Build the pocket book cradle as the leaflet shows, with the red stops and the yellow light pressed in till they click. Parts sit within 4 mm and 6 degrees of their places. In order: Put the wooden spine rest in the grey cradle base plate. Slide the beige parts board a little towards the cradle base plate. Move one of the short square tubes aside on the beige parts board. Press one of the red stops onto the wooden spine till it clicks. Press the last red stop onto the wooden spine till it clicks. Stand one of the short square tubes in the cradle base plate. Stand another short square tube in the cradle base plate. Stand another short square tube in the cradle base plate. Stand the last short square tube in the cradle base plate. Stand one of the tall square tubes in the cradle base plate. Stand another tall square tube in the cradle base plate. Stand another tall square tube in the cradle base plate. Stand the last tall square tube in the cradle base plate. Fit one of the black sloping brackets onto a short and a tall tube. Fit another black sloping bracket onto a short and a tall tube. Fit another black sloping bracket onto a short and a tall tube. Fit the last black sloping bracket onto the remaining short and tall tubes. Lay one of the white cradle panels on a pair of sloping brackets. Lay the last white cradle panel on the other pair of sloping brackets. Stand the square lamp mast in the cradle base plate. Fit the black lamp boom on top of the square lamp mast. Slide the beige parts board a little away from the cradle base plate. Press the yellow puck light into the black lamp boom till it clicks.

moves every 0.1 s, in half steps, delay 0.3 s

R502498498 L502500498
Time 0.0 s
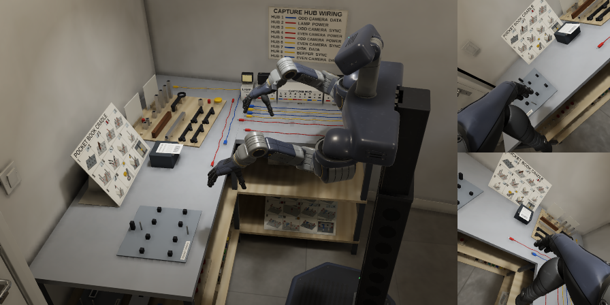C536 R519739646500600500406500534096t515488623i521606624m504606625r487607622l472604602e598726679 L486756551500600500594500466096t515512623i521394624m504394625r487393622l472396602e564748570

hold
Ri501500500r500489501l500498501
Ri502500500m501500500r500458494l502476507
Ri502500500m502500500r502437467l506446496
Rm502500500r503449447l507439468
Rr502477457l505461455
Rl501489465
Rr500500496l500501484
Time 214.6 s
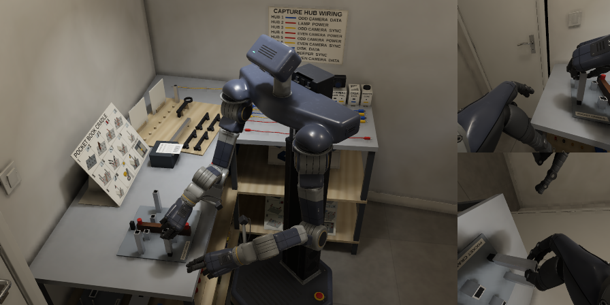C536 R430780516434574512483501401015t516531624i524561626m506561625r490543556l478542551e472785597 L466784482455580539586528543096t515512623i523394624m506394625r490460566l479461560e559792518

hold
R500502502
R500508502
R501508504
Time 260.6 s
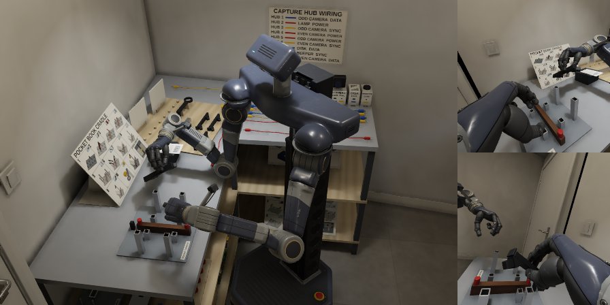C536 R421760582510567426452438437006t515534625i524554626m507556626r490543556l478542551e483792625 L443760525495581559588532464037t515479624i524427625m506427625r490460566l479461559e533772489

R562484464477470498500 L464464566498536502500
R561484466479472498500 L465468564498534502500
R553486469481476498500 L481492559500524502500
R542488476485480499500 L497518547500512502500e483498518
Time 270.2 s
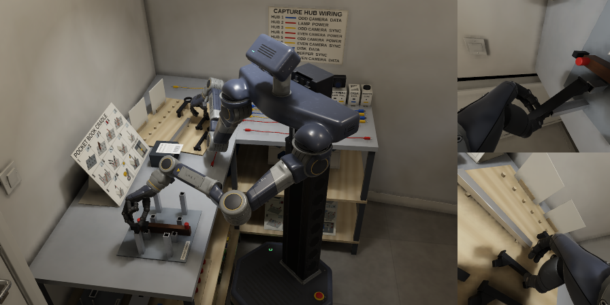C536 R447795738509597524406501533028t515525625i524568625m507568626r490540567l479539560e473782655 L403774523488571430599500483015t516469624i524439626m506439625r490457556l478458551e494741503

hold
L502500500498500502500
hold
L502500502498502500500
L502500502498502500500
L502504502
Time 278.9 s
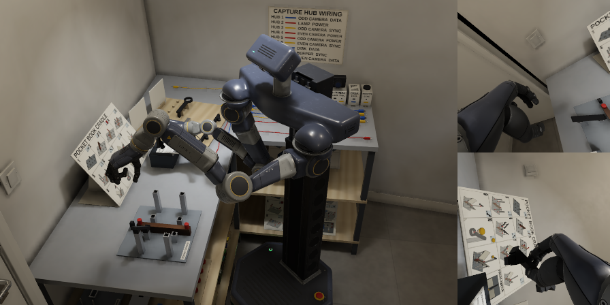C536 R407764644426548546433446449006t516536625i524557626m507556626r490543556l478542551e525787610 L408714513495600497600505507038t515479624i524427626m507426625r490459566l479461560e493714497

R496484395519474515500e505500527 L510494480535490501500
R500486396519476515500t500514496m498490495e497504527 L512500479537490501500
R504486395517476513500e491508526 L512504479537490501500
R508488395516474511500e484510521 L512512479535490499500
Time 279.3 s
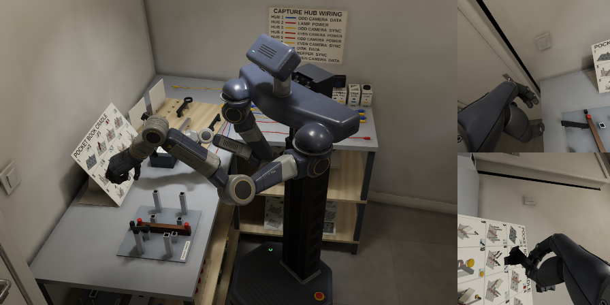C536 R404759621413533537450448431006t516536625i524557626m507556626r490543556l478542551e530785614 L410710509494597523599502516038t515479624i524427626m507426625r490459566l479461560e495714494

R510492396518474511500e479510516 L512514479535490501500
R513494398518476511500 L512520479535490501500
R517494397518476511500 L512526479535490499500
R521496396518476509500 L513532481536492499500
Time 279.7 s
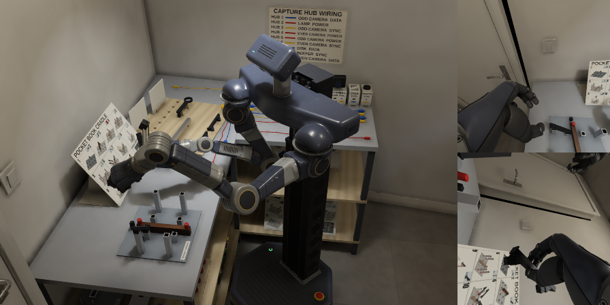C536 R403756598405520524469454417006t515535625i524557625m506555625r490543556l478542551e529786619 L412711505492587548597496523038t515479624i524427626m507426625r490459566l479461560e498720491

R523498398518476509500 L513536481537490501500
R525500399518476507500 L513540481535490501500
R525500397518476507500 L513544483535490499500
R525498397518476507500t500516495i499494498e433518503 L513544483535490499500
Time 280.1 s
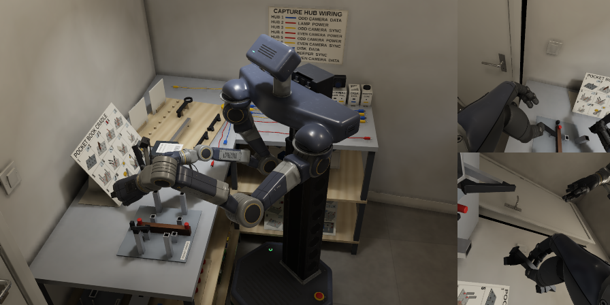C536 R406755574401511509488466407006t515535625i524557625m506555625r490543556l478542551e524789621 L414716501487571569595489529038t515479624i524427626m507426625r490459566l479461560e501730488

R525498397518476507500 L511546484537492501500
R525502399520476506500 L511544484537492501500
R525504399520476506500e333500541 L511546484535490499500
R524500402518476509500e339484511 L511546486535490499500
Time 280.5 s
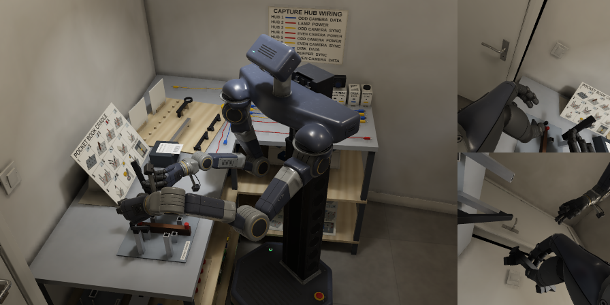C536 R411755551400505493506479402006t515535625i524557625m506555625r490543556l478542551e513792622 L416725497481551584593481532038t515479624i524427626m507426625r490459566l479461560e505744488

R525494399516476507500 L512544488535490501500
R522496412513480506500 L505534507527494501500
R521496429511482506500 L496522533514496499500
R512496459507488503500 L494510534506498501500
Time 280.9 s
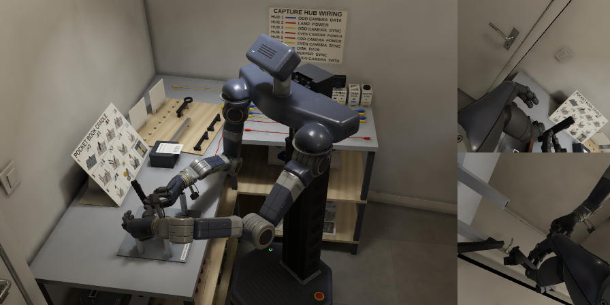C536 R416755528403502476524494403006t515535625i524557626m506555625r490543556l478542551e482792628 L417734494475526593590472532038t515479624i524427626m507426625r490459566l479461560e510756491

L497502517
R502500502
R502500502 L502498502
L503500504
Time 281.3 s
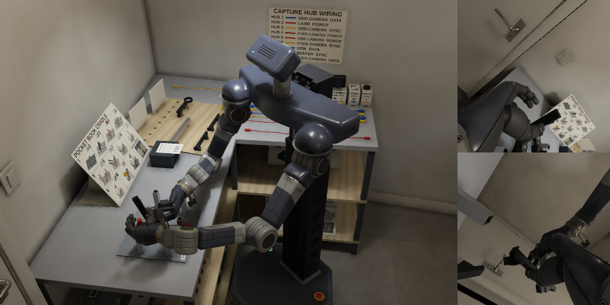C536 R419755512406501465535503406006t515535625i524557626m506555625r490543556l478542551e464786622 L417739497471513595589468532038t515479624i524427626m507426625r490459566l479461560e512763496

L501498516494496501500
Rt499515495 L498498531489490504500
L497496539487490507500
L496498542491492506500
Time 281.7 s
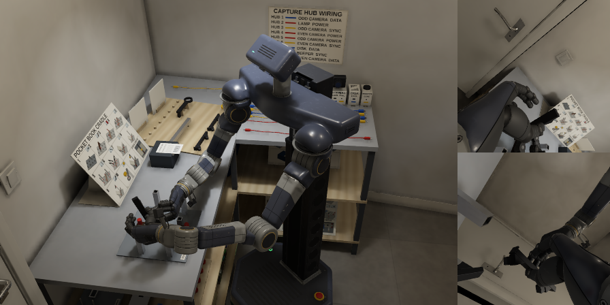C536 R420755512407501464536503407006t515535625i524557626m506555625r490543556l478542551e464786622 L417739498471513595589468532038t515479624i524427626m507426625r490459566l479461560e512764496

L493502536494496503500
L490504531
L494504520
hold
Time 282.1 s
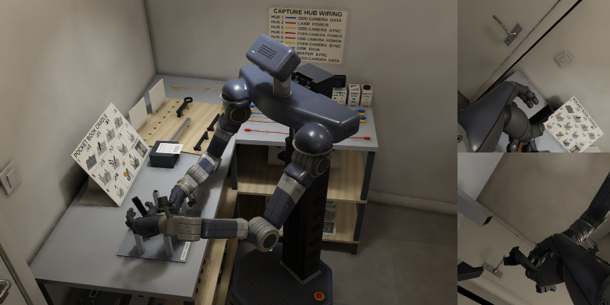C536 R419755512407501464536503407006t515535625i524557625m506555625r490543556l478542551e464786622 L416739505464519591588474540038t515479624i524427626m507426625r490459566l479461560e514768500

hold
Lt500498500i500503500m500502500
Lt500495500i500506500m500504500
Lm500504500
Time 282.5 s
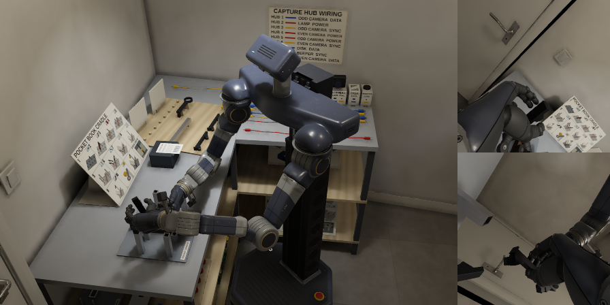C536 R419755512407501464536503407006t515535625i524557625m506555625r490543556l478542551e464786622 L414740509464520591588475540038t515479624i524427626m507426625r490459566l479461560e514769502

Lt500496500i500506500m500504500
Lt500496500i500506500m500504500
Lt500496500i500506500m500504500
Lt500496500i500506500m500505500
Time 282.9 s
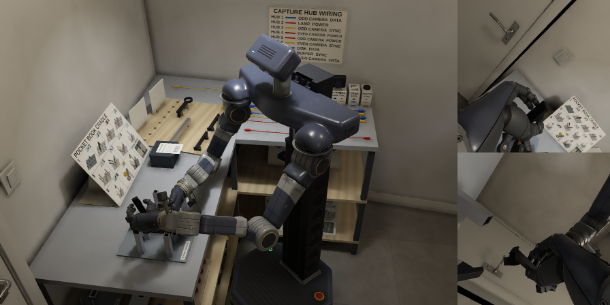C536 R419755512407501464536503407006t515535625i524557625m506555625r490543556l478542551e464786622 L414740509464520591588475540029t515475624i524432626m506430625r490459566l479461560e514769502

Lt500496500i500506500m500504500
Lt500499500i500501499m500505500
Lt500501500m500505500
Li499500499m500505500
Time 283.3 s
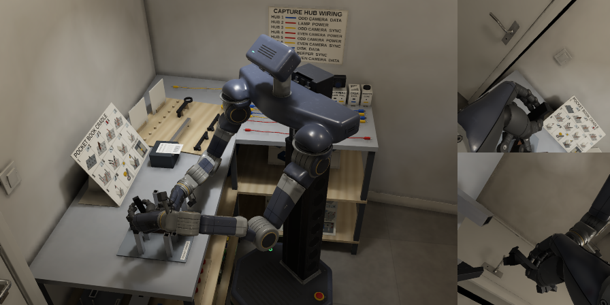C536 R419755512407501464536503407006t515535625i524557626m506555625r490543556l478542551e464786622 L414740509464520591588475540019t515471624i524439626m506436625r490459566l479461560e514769502

Lt500493498i499504499m500501499
Rm500492496 Lt501485496i499508498m499503497r500500498l500500498
Lt502479493i499510497m499506496r500500497
Lt502480494i498510497m499508497l501500497
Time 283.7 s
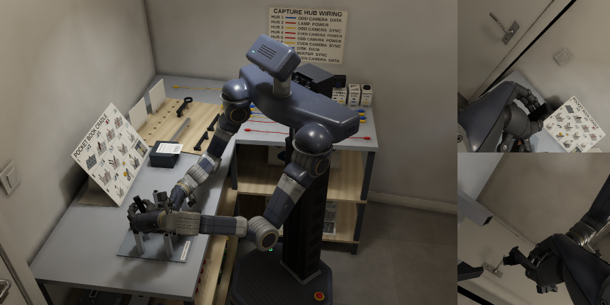C536 R419755512407501464536503407006t515535625i524557626m506555625r490543556l478542551e464786622 L414740509464520591588475540019t515473625i524439625m507439626r490459566l479461560e514769502

Lt502482494r500500497
Lt502482495r500500497l501499497
hold
Lr500500497l500500498
Rt498513496m499493497 Li499511496l500500498
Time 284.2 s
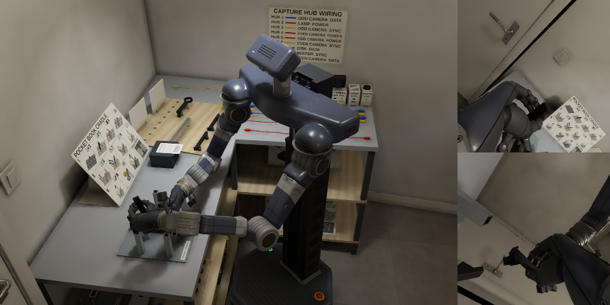C536 R419755512407501464536503407006t515535625i524557626m507555625r490543556l478542551e464786622 L414740509464520591588475540015t515469624i524440625m506439625r490460563l479461557e514769502

Rt499505498i499498499m499497499 Lr500499497l500500498
Rt500499500i500501500m500501500
Rt500498500i500502500m500502500 Ll500499498
Rt500497500i500503500m501503500 Lr499499498
Rt500496500i500504500m500504500
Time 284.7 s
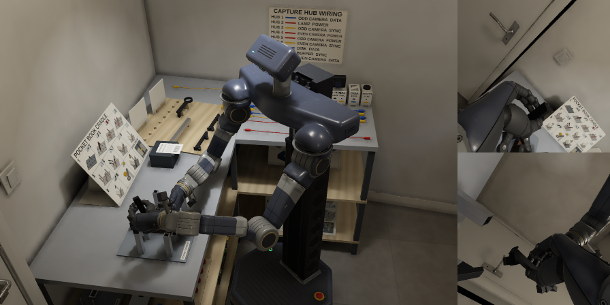C536 R419755512407501464536503407007t515534625i524557626m507556625r490543556l478542551e464786622 L414740509464520591588475540015t515470624i524440625m506439625r490459559l479460553e514769502

Rt500495500i500506500m500507500r500500503l500499503
Rt500497499r500499504 Lr500499499l500499499
Rm499504500r500498507l501498506
hold
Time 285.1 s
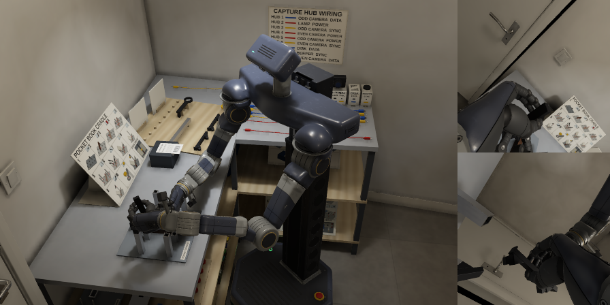C536 R419755512407501464536503407012t515532625i524559625m507558625r490543556l478542551e464786622 L414740509464520591588475540015t515470624i524441625m506439625r490458557l479459552e514769502

R504498501r500500503l500500503
R520498508r500500502l500500502
R540498519t500498500i500503500m500503500r500500502l500500502
R555500532500502500500t500497500i500504500
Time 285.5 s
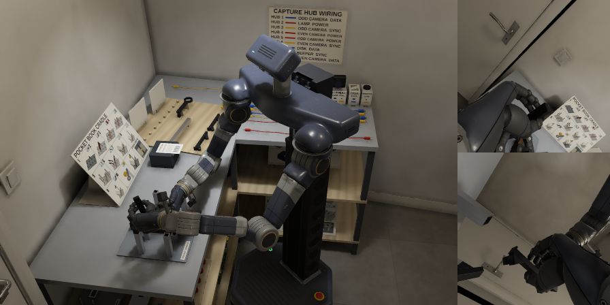C536 R419755512407501464536503407022t515528624i524565626m506565625r490541562l479539557e464786622 L414740509464520591588475540015t515470624i524441625m506439625r490457556l478458551e514769502

R558498548498504500500i500503500m500503500r500500502
R530496561492508502500r500499501
R491494569488512500500
R467492574485514499500
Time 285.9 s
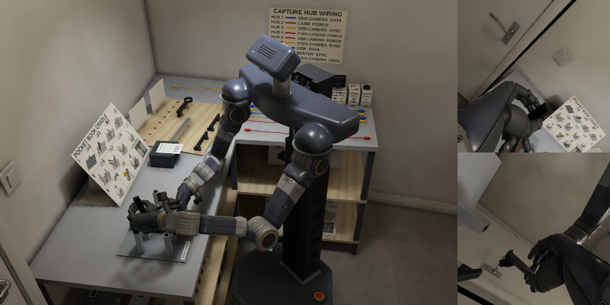C536 R427755515406501465535503406025t515527624i524567626m506567625r490541565l479539559e471789624 L414740509464520591588475540015t515470624i524441625m506439625r490457556l478458551e514769502

R458490579482516499500e652494477
R456490588480518502500 L501498506498502500500
R455494594482520501500 L499498529490508502500
R450492599482520501500 L496496554482514503500
